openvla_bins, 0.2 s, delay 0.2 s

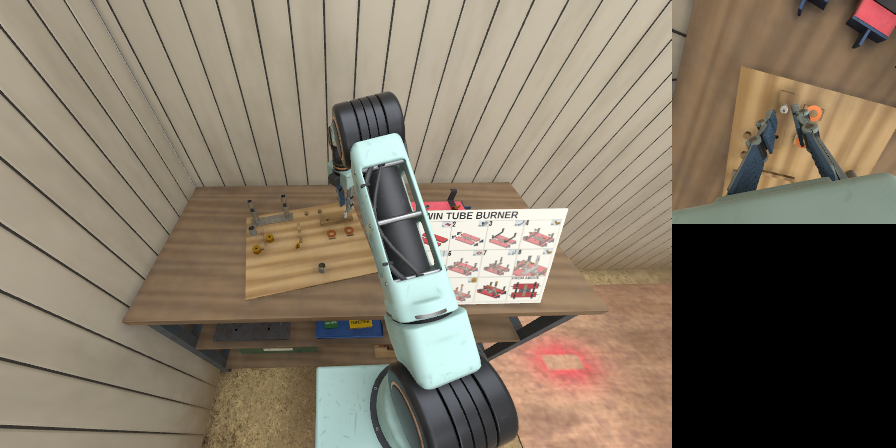R 35 -75 908, 8 61 79, 68 55 -49, 27. Base. Head -2 48. Camera 728, 0 -66 -75

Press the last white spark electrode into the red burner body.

128 136 137 128 128 128 49 128 128 128 128 128
